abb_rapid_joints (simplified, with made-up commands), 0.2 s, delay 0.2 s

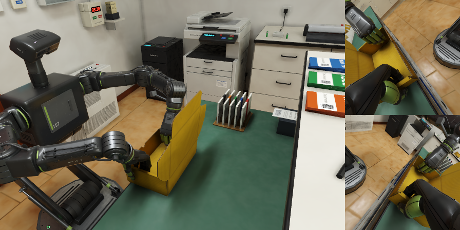R joints 100 30 -95 68 124 -76 -59, 546 -119 841, 1 -10 -100, -6 99 -10, 4, tips 16 40 123, 19 59 125, 3 59 125, -13 57 121, -27 57 109. L joints 96 24 -87 61 107 -86 -53, 565 133 833, 1 31 -95, 1 95 31, 11, tips 15 -40 122, 21 -65 125, 4 -66 124, -12 -65 121, -27 -64 109. Torso joints 221. Base. Camera 966 -601 1460, -40 76 -52, 90 44 -5
T_ROB_R: MoveAbsJ [99.8,30.4,-94.7,67.6,124.1,-76.3,-58.8], v10, fine, tool0;
T_ROB_R: g_MoveTo 3.7;
T_ROB_R: Set_thumb [15.5,39.9,122.9];
T_ROB_R: Set_index [18.8,58.7,124.9];
T_ROB_R: Set_middle [3.2,58.6,124.6];
T_ROB_R: Set_ring [-13.0,56.8,121.1];
T_ROB_R: Set_little [-27.0,56.6,108.7];
T_ROB_L: MoveAbsJ [96.2,24.2,-86.9,61.2,107.2,-86.0,-52.7], v10, fine, tool0;
T_ROB_L: g_MoveTo 10.7;
T_ROB_L: Set_thumb [15.2,-39.6,121.6];
T_ROB_L: Set_index [20.5,-65.0,124.7];
T_ROB_L: Set_middle [4.2,-65.6,123.8];
T_ROB_L: Set_ring [-12.3,-64.6,120.8];
T_ROB_L: Set_little [-27.1,-63.9,109.3];
Set_torso [220.7];
Set_base [0.0,0.0,0.0];

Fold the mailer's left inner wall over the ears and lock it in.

T_ROB_R: MoveAbsJ [99.5,30.4,-95.0,67.6,123.8,-76.2,-58.9], v20, fine, tool0;
T_ROB_R: g_MoveTo 0.0;
T_ROB_R: Set_thumb [15.6,65.9,110.0];
T_ROB_R: Set_index [19.6,39.9,117.4];
T_ROB_R: Set_middle [4.0,53.9,122.4];
T_ROB_R: Set_ring [-12.1,53.5,120.2];
T_ROB_R: Set_little [-27.1,56.6,108.7];
T_ROB_L: MoveAbsJ [94.8,28.2,-84.0,61.7,114.0,-82.9,-56.2], v80, fine, tool0;
T_ROB_L: g_MoveTo 0.0;
T_ROB_L: Set_thumb [17.0,-53.9,116.5];
T_ROB_L: Set_index [20.5,-54.7,122.2];
T_ROB_L: Set_middle [4.1,-61.1,123.0];
T_ROB_L: Set_ring [-12.3,-61.0,120.9];
T_ROB_L: Set_little [-27.1,-64.0,109.3];
Set_torso [219.9];
Set_base [0.0,-0.1,0.0];
